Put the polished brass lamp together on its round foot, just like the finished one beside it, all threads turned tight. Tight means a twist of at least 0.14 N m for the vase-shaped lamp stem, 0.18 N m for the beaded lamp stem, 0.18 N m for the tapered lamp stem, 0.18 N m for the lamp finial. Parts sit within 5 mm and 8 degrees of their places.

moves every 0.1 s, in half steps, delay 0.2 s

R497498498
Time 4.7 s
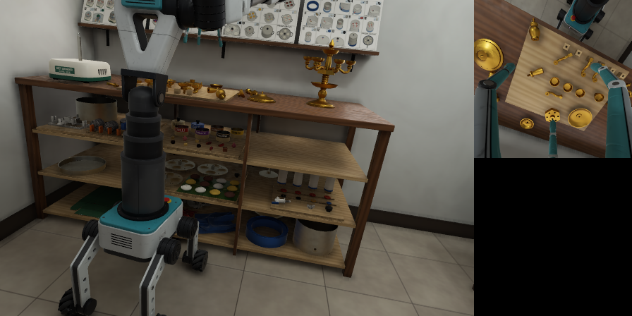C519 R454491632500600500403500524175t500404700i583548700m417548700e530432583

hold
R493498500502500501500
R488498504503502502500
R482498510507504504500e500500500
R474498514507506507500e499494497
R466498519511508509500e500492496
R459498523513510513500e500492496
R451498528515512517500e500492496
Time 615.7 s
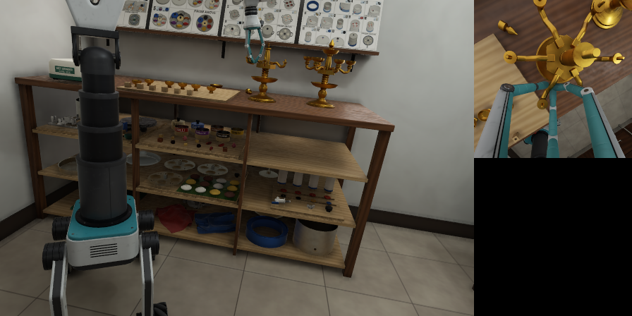C519 R519505634518598500536494407004t500483698i503502699m495503699e524424546

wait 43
Rt500511497i485491493m514492494
Rt500502499i497498499m502499499
Rt500499500i501500500m499500500
Rt500499500i501501500m499500500
Rt500499500i502501500m499500500
Rt500498500i502501500m499501500
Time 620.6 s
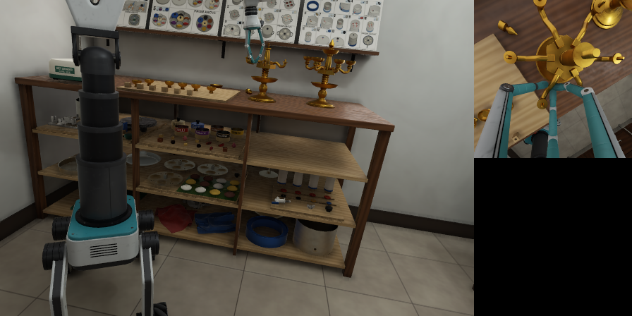C519 R520505634518598500536494407009t500481699i505504700m493504700e524424546

Rt500492500i510505499m491505499
Rt500486500i519510499m483510499
Rt500482501i521511500m480511500
Rt500482501i519511500m482511501
Rt500482500i516509500m484509500
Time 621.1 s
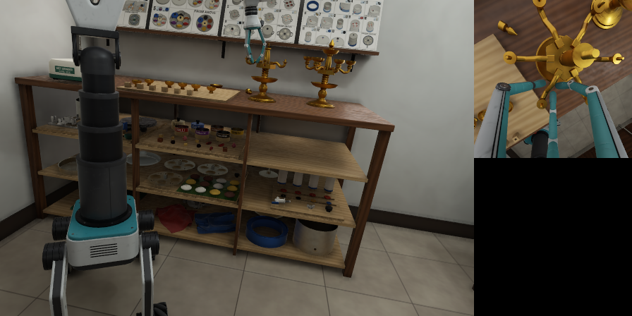C519 R520505634518598501536494407036t500470699i518511699m482511699e524424546

Rt500482500i516509500m485509500
Rt500482500i516509500m484509500
Rt500490500
Rt500497500i511506500
Rt500502500i511506500
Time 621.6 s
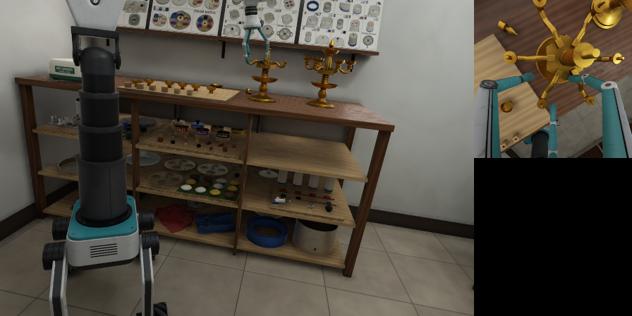C519 R519505634518598501536494407094t500439699i540524699m454527700e524424546

Rt500504500i512507500
R502496497t500504500i513507500
R502492497t500504500i514507500
R502486497t500502500i515508500
R500480496i515508500
R498470496i514507500
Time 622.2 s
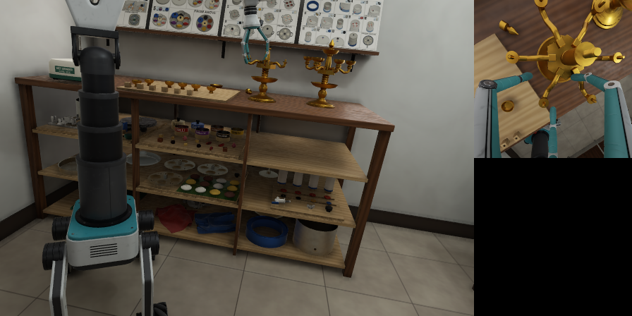C519 R519504634518598501536494407096t500444699i545526699m452527700e524424546

R493458496i499499500
R488444497i492496500
R488438497i491495500
R491438496i494497500
R495446497
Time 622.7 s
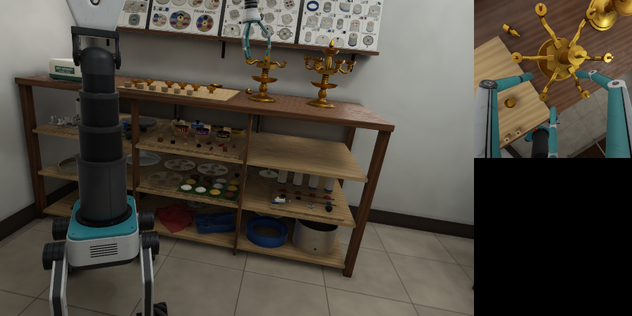C519 R518494634518598501536494407099t500444699i550528699m452527700e524423546

R498452496
R498462496
R498476496
hold
hold
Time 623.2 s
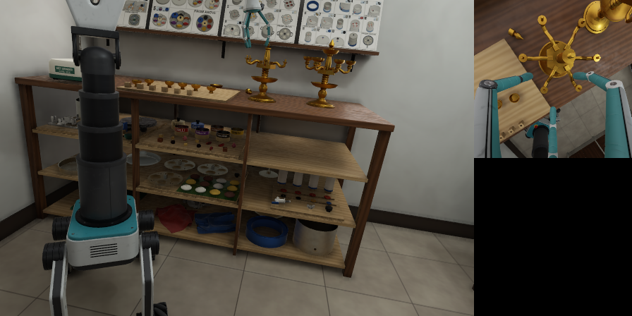C519 R517486634518598501536494407098t500444699i548528699m452527700e524423546

hold
B500500502
B500499509
B501499522
B502498535
R497498501 B503498547
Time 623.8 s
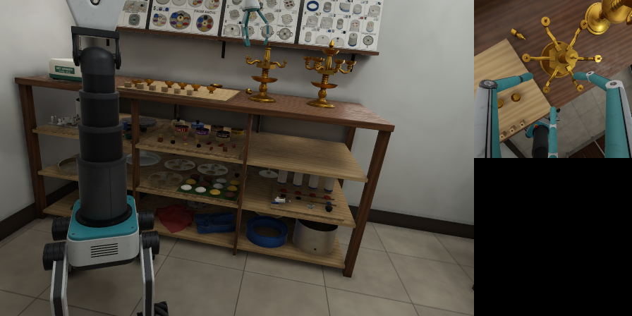C519 R512486639518598501540494408098t500444699i548528699m452527700e523423550

B503498557
B503498566
B504497573
B505497577
B505497579
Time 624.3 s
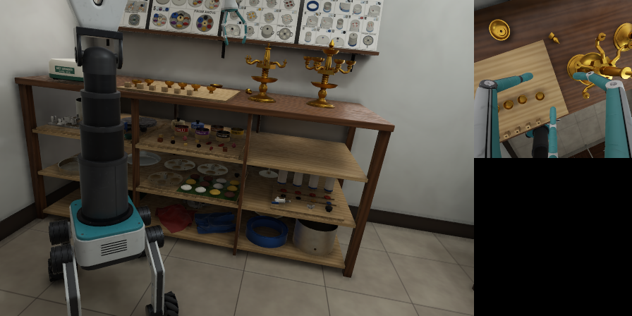C519 R481486663518598505557494418098t500444699i548528699m452527700e509423580

B504497579
B504497576
B503497570
B503497562
B503498553
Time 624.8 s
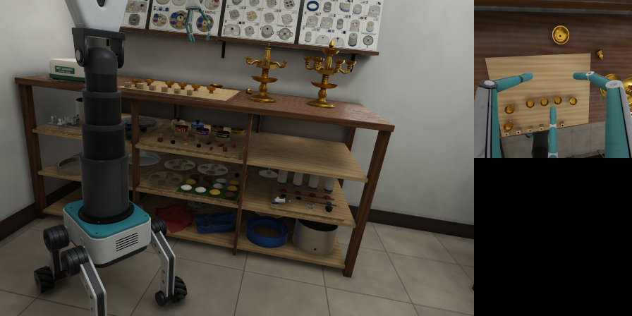C519 R428486686516598510579493439098t500444699i548528699m452527700e482423613

B503498542
B501499529
B500499516
hold
hold
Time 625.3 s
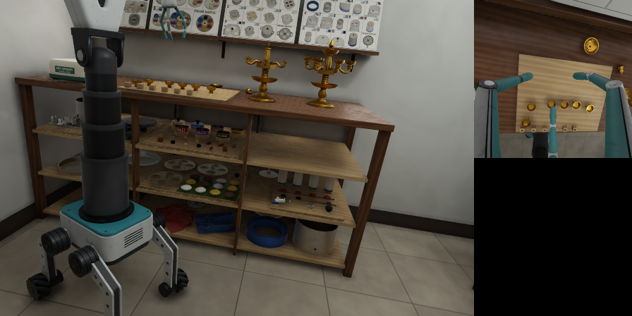C519 R407486691515598512585493448098t500444699i548528699m452527700e466423626

hold
hold
hold
R521492501502504501500t500506500i495497500m505497500
R542496505503510502500t500511500i490494500m510494500
R575522510508526505500t500512500i489494500m510494500
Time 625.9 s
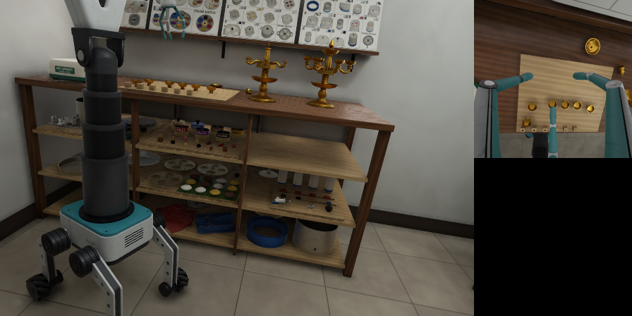C519 R407486691514598512585494448096t500446699i547527699m453527700e466423625

R596556514515542510500t500512500i489494500m510494500
R612582517519558515500t500512500i490494500m510494500
R618592519521568518500t500512500i490494500m511494500e560486436
R620594517524576522500t500512500i490494500m511494500
R618594519524580525500t500512500i490494500m511494500
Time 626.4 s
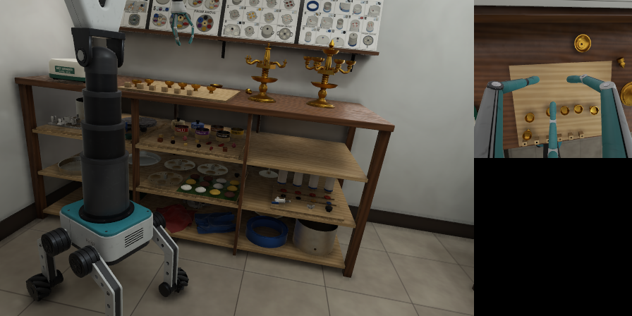C519 R425496694512598517568504427060t500464699i532518699m468518700e477416614

R620594517523578527500t500512500i490494500m511494500
R618594519523576527500t500502499i497499499m503498499
R617594521520570527500t500508498i489494497m511494497e530534472
R612594525518560524500t500502500i497499500m502499500e521546485
R594594539513542518500t500505499i495497499m506497499
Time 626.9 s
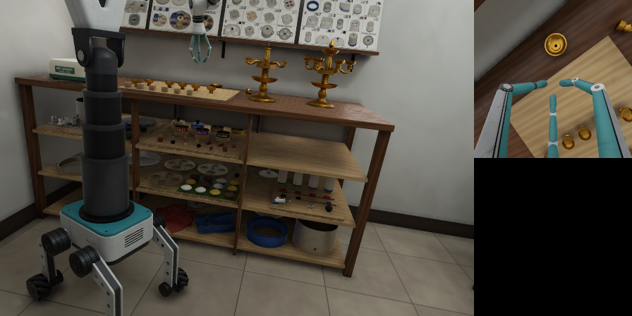C519 R453519700507595529508529405029t500479699i518511698m483510699e486418603

R568592553508526510500t500510497i489493496m512493496
R537574557504512505500t500501500i499499500m501499500
R518552550t500504500i494497499m505496499
R508526529t500493503i508505504m490505504
hold
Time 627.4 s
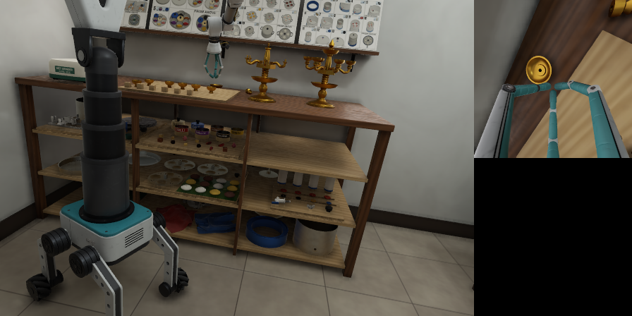C519 R468537710505594533485533407009t500487697i510505696m492505697e484428608

hold
hold
R497496498
R497500498
R495516504
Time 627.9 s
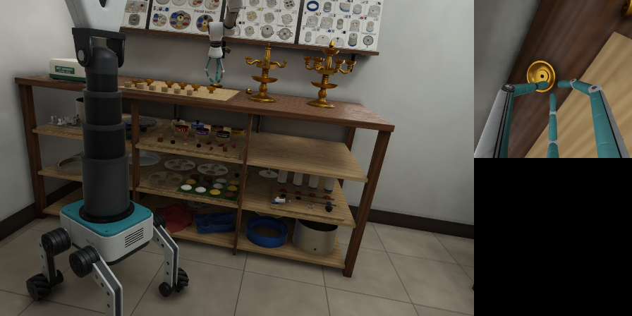C519 R469539712505594534485534407023t500482699i516509699m484509700e483429609

R493534507
R494544513
R497542512
R500528507
R499514502
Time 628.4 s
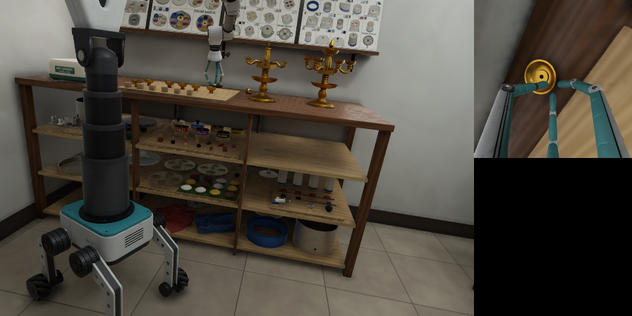C519 R468547715505594533485534407023t500482699i516509699m484509700e480432613

hold
hold
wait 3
R496496495
Re496516507
R496496495
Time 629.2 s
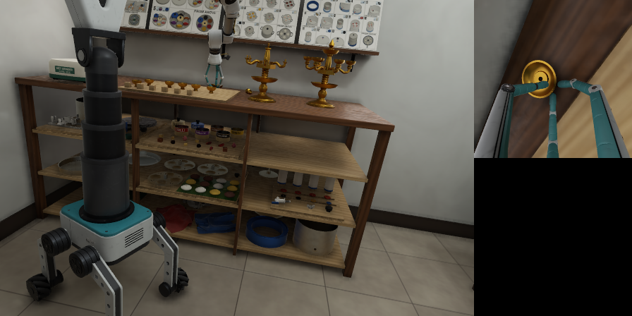C519 R468549715505594534485534407023t500482699i516509699m484509700e479433614

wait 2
R498498496
hold
Rt500505500i496497500m505497500
R498496496
Rt500505500i496497500m505497500
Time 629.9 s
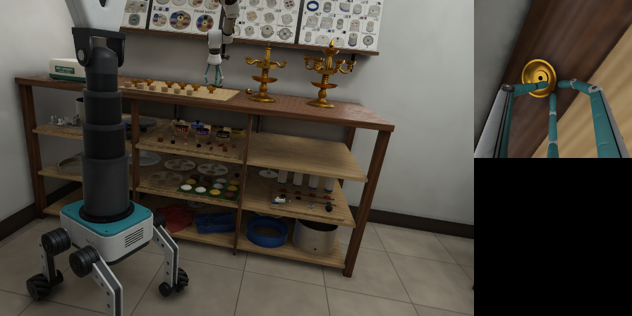C519 R468549715505594534485534407022t500483699i515509700m485508700e480434614

Rt500505500i496498500m505497500
Rt500505500i496498500m505497500
Rt500505500i495498500m505497500
Rt500501500i496498500m505497500
Ri496498500m501500500
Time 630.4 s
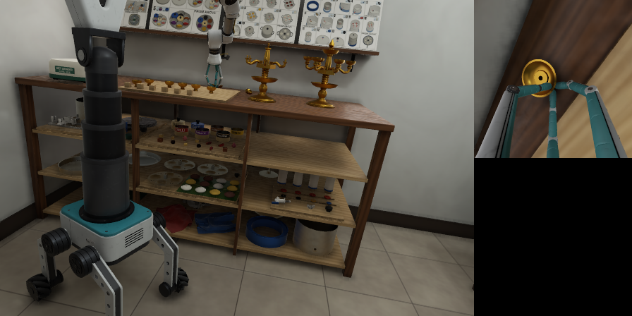C519 R468549715505594534485534407005t500491700i508505699m493504700e480434614

Ri496497500m500500499
Rt500507498i493496497m508495496
Rt500518493i480489490m523487489
Rt500528487i469482481m535480480
R498494496t500530485i465480478m537478477
R497488493m536478478
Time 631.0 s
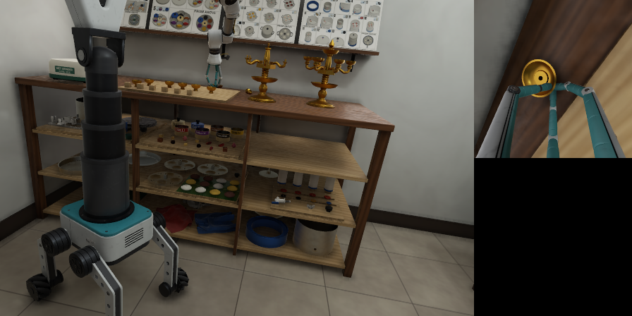C519 R468549715505594534485534407000t500493699i504503699m496503699e480434614

R497482491t500527487
R498476489i466480479
R496460483
R496442473
R493412462
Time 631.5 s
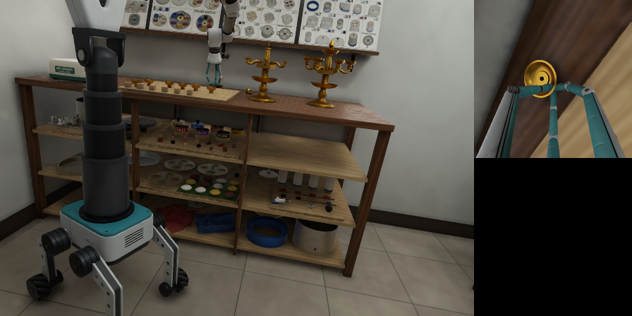C519 R468546714505594534485534407000t500494698i504503699m497503699e481432612

R492386450e535458449
R490364441e537450438
R490356439e535448434
R490352439e528442435
R490352439e524446437
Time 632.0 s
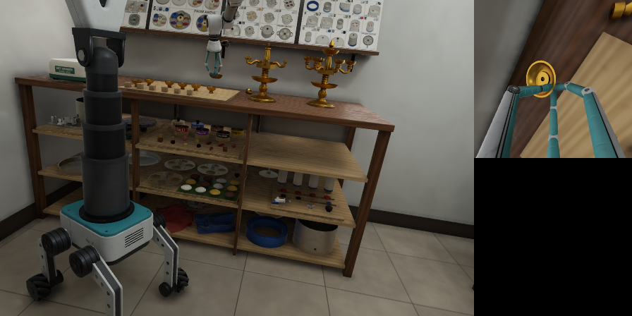C519 R466525706505594534485534407000t500494698i504502699m497503699e489420599

R491352440e518450438
R491352440e515452440
R492354442e509454446
R490358446e505456451
R490374453e502464461
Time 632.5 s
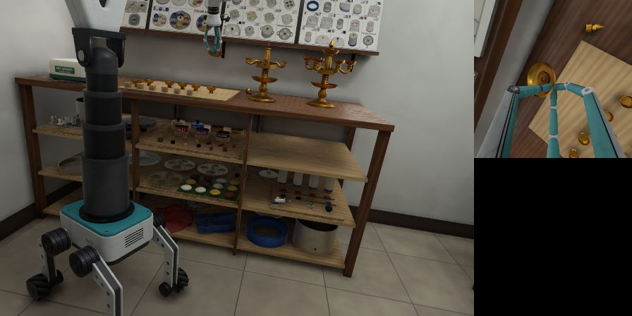C519 R464493693506594534485534407000t500494698i504502699m497503699e493407583

R492398461
R495430475
R497462486m535478478
hold
hold
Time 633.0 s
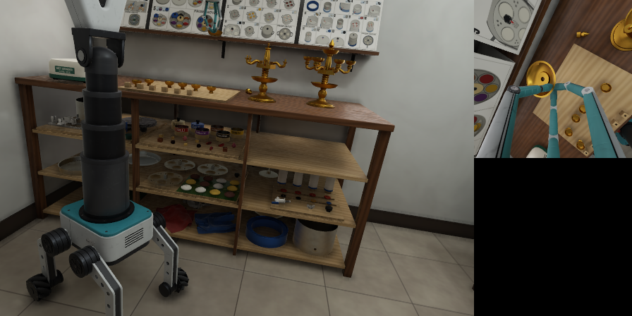C519 R463470684505594534485534407000t500494698i504502699m497503699e493400576

hold
hold
hold
R497498501
hold
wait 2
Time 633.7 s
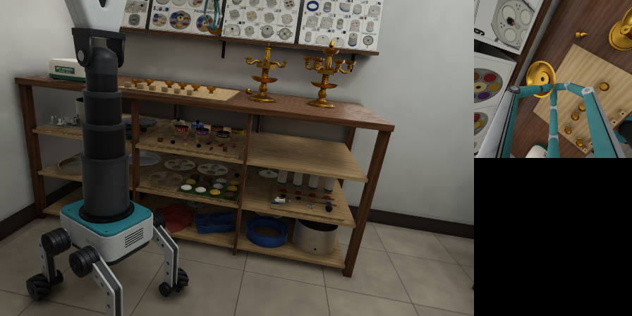C519 R463470684505594533485534407000t500494698i504502699m497503699e493400576

hold
B497499499
B486496493
B471491485
B458487479
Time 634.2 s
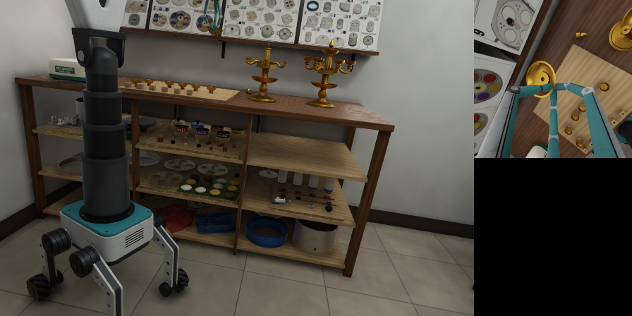C519 R465470683506594533485534407000t500494698i504502699m497503699e496400575

R511498498502500501500 B449485474
B444484472
B445484472
B452486475
B463490481
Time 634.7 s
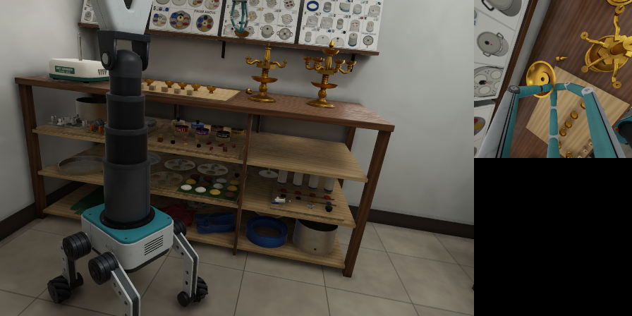C519 R513471667509594533475534409000t500494698i504502699m497503699e527400558

B477494488
hold
hold
hold
hold
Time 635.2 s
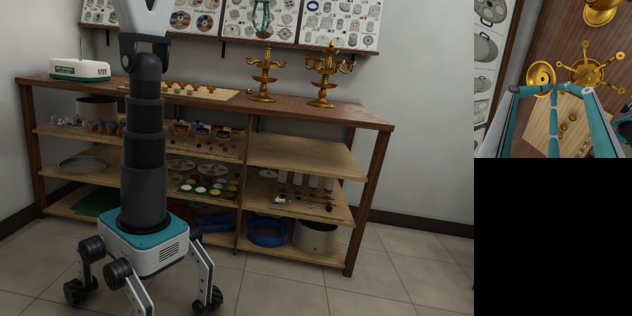C519 R525470660510594533473534410000t500494698i504502699m497503699e540400548

hold
hold
hold
hold
hold
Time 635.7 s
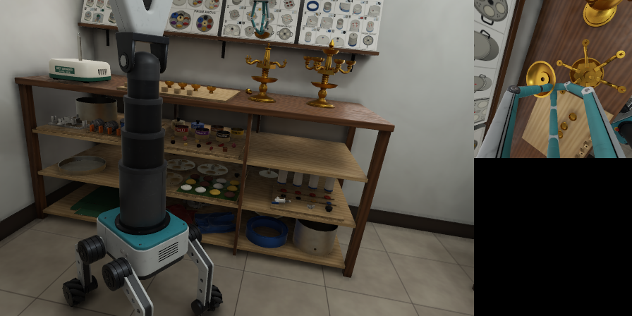C519 R525470661510594533473534410000t500494698i504502699m497503699e540400549

R500476478501506498500e503502492
R499460457505516496500e508512472
R501464420513540491500e518528443
R500488396521560485500e524546432
R502516382527572484500e536594437
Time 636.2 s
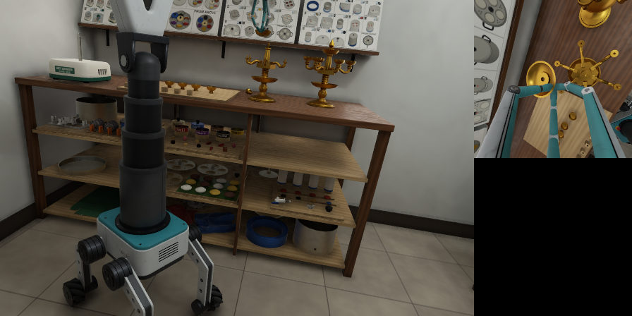C519 R525466655515593534465537414000t500494698i504502699m498503699e541401544

R503534388529568485500e538638460
R504546424521548490500e532634480
R502550461e518600497
R499540487502508497500e506554509
R495524497e503530509
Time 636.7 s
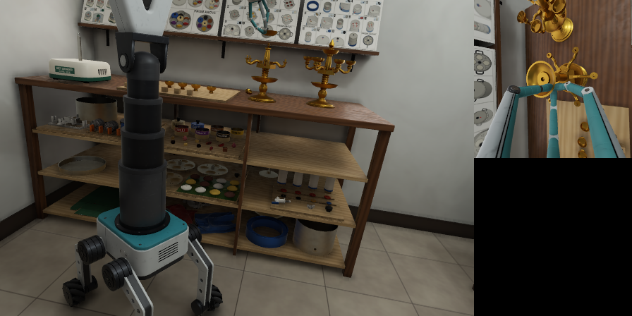C519 R528474635539584538438554443000t500494698i504502699m498503699e547424532

hold
R497500498
hold
hold
hold
R498500499502500501500e502532504
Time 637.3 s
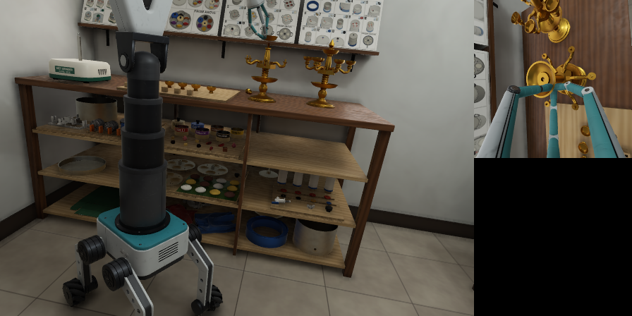C519 R528476635539584538438554443000t500494698i504502699m498503699e548428533

R500504500503498502500e503560502
R501508503505498503500e503576502
R500508500e500558507
R497508501e500538507
R496508500e500524507
R496510500e501522503
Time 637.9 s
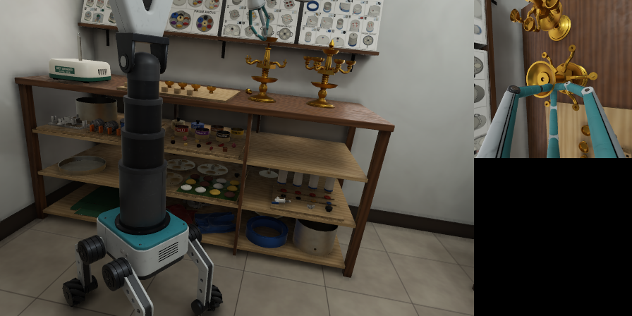C519 R529478635537584540438554444000t500494698i504502699m498503699e548439533

R497510498e500518500
R497510498e499518502
R496508500e498522506
R496508500e499526509
R496510500e499528509
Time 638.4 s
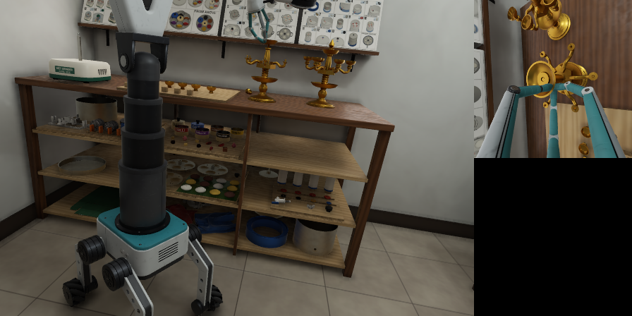C519 R529481635537584540438554444000t500494698i504502699m498503699e548444533

R497510498e501528503
R497512498e499528502
R498508499e499526502
Re499518502
hold
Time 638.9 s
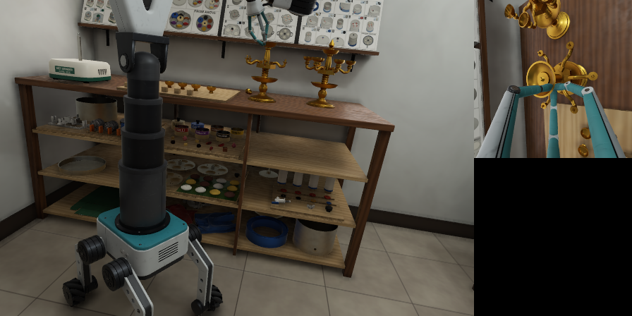C519 R529484635537584540438555444000t500494698i504502699m498503699e548449534

R496498500
hold
hold
hold
hold
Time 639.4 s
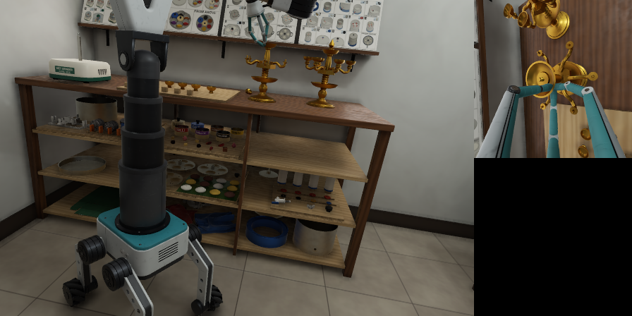C519 R529485635538584540438555444000t500494698i504502699m498503699e547450534

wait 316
Rt500516494i480489490m520487490
Rt500501499i498499499m502499499
Rt500499500i501500500m499500500
Rt500499500i501501500m499501500
Rt500499500i501501500m499501500
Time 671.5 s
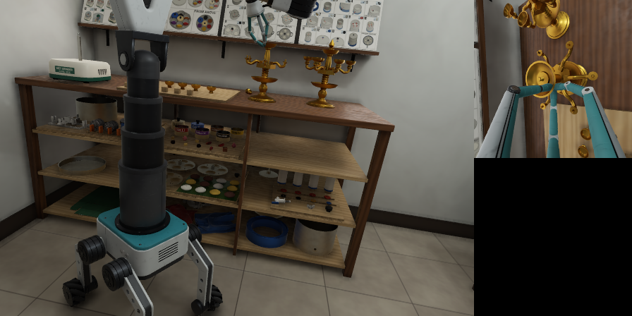C519 R528485635538584540438555444001t500491699i506503699m496504699e547450534

Rt500498500i501501500m498501500
Rt500491500i507504500m491504500
Rt500485500i512507500m485507500
Rt500482500i516509500m483508500
R497496498t500482501i516509500m483509500
Ri513507500m488506500e499512502
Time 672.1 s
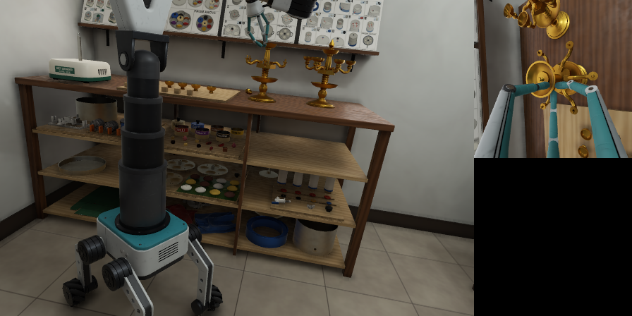C519 R528485635538584540438555444031t500476699i518510699m482511699e547450534

hold
Rt500499500i503502500
R497498501500500500500
R496496500
R493490496
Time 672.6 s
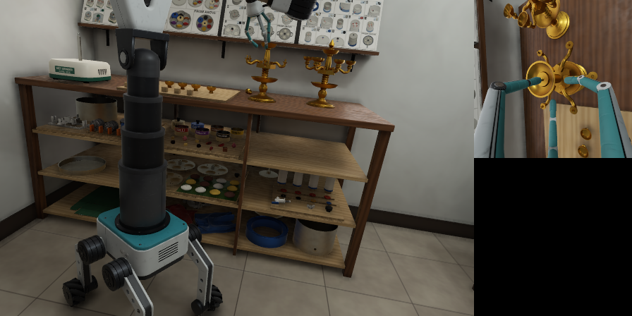C519 R528485635537584540438555444057t500465700i530517700m470517699e547452534

R491482492
R487472487
R482464484
R476454478
R470444483497494498500
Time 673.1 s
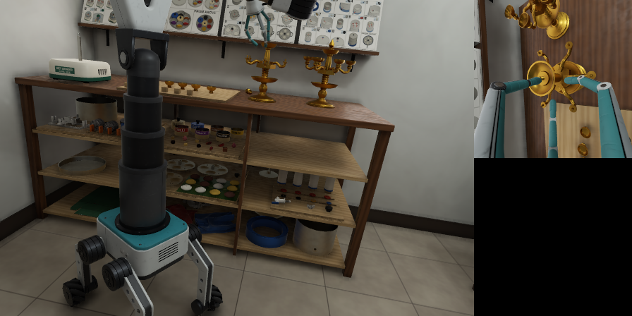C519 R527482634537584540438555444057t500465700i530517700m470517699e547450535

R457438501491482496500e504444543
R451444525482464491500e502424556
R454464546469440485500
R463482557462422481500
R471494560462412481500
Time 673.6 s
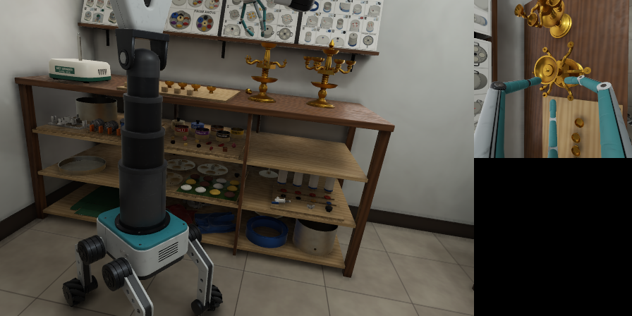C519 R519470635534586539453551428057t500465700i530518700m470517699e548438543

R476498556464408482500e491476551
R478498553466406483500e491484547
R479498551469404485500e488492552
R480498549472404484500e489490547
R480500549475402487500e488490545
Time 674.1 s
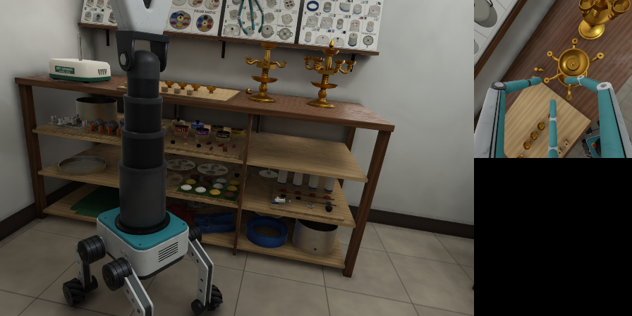C519 R513470647521593532519528406057t500465700i530518700m470517699e546431555

R478500550477402488500e486492548
R477500554480400490500e483496553
R475500558484400492500e479504562
R475500558485406493500
R476500556492420495500
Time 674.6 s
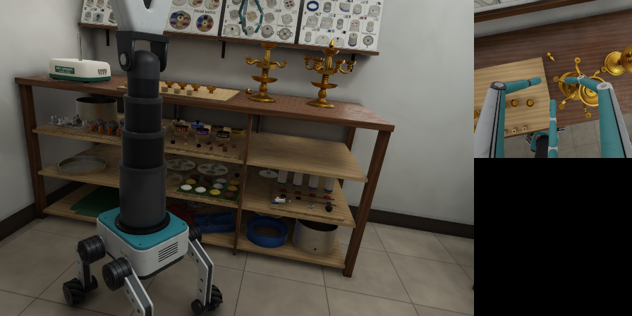C519 R508471659507597525581509442057t500465700i530518700m470517699e543429566

R478500545495440497500
R485498526
hold
R498496499501498498500
hold
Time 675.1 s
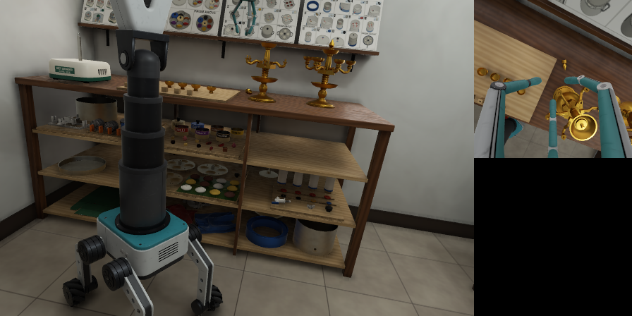C519 R504471667500598521597505478057t500465700i530518700m470517699e540429575

hold
R497498498
R494498498 B499499500
R491496499 B498499499
R488498500500498500500 B497498499
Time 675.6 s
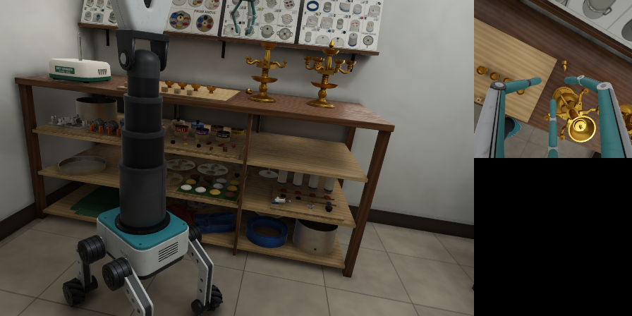C519 R504471667500598521597505478057t500465700i530518700m470517699e540429575

R486498500 B496498498
R480498501 B495497498
R476498504 B494496497
R472496503 B494496497
R468498506500498500500e489506521 B493496497
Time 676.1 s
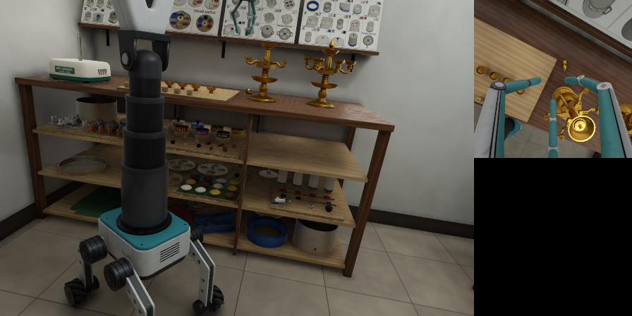C519 R504471667500598521598504478057t500465700i530518700m470517699e542428575

R463498505e488506523 B492495496
R460496503e487506525 B490494496
R461496506500498500500e487502525 B490494496
R458498506e485500526 B489493495
R452498507500496500500e483502530 B488493494
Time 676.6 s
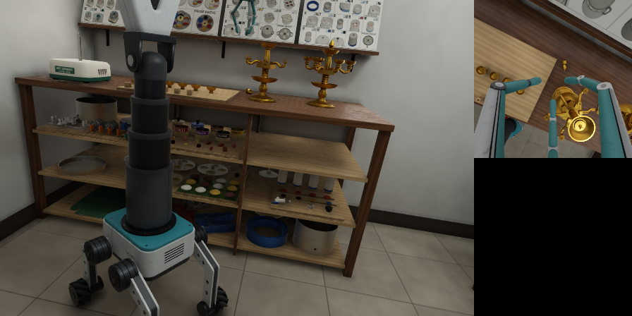C519 R504471667500598521597504478057t500465700i530518700m470517699e546429578

R450498508e481504533 B487493495
R448496507 B487493495
R442496508500498500500 B487492494
R442496508500496500500 B487491494
R442498508 B486491494
